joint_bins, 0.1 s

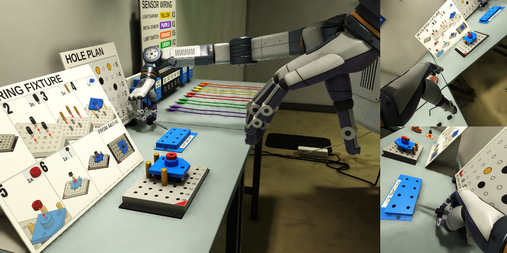R joints 70 50 -68 46 116 -77 -56, 624 -408 46, -20 17 -97, 66 75 0, 17, tips 15 24 124, 15 68 125, 7 44 70, -10 40 62, -21 40 55. L joints 45 102 -26 128 107 -63 4, 397 338 252, 0 0 -100, -87 50 0, 96, tips 15 12 123, 21 -106 124, 4 -106 125, -13 -107 122, -28 -104 102. Torso joints 680. Base. Camera 574 743 415, -7 -94 -33, -100 8 -1

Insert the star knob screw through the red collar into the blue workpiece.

129 128 128 128 128 127 128 5 128 128 128 128 128 128 128 128 126 128 128 127 128 128 128 128 128 128 128 128 128 128 255 128 128 128 128 128 128 128 128 128 128 128 128 128 128 128 128 128 128 128
